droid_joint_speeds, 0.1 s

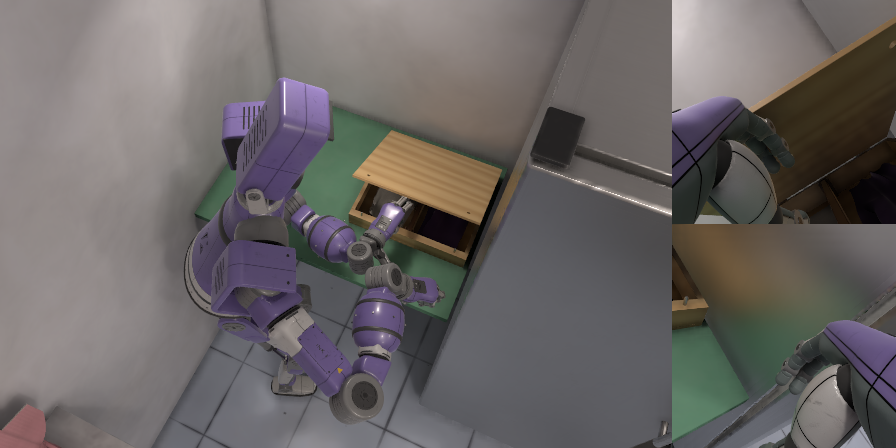R joints 78 53 -85 132 31 -80 79, 406 -127 180, 1 0 -100, 100 6 1, 55, tips 14 11 124, 24 82 125, 6 82 125, -10 40 66. L joints 15 3 -45 105 -82 -101 79, 397 147 155, 44 57 -69, -39 -58 -72, 42, tips 15 -19 124, 24 -74 125, 6 -78 126, -10 -41 66. Torso joints 511. Base. Camera 187 -711 1687, 1 48 -88, 100 -5 -2

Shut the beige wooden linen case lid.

[0.00, -0.01, 0.00, -0.01, 0.00, 0.00, 0.00, 0.42, 0.000, 0.000, 0.000, 0.000, 0.000, 0.000, 0.000, 0.000, 0.000, 0.000, 0.000, 0.000, -0.05, -0.06, -0.02, -0.34, -0.01, 0.03, 0.33, 0.57, 0.000, 0.000, 0.000, 0.000, 0.000, 0.000, 0.000, 0.016, 0.000, 0.000, 0.000, 0.000, 0.000, 0.000, 0.000, 0.00]
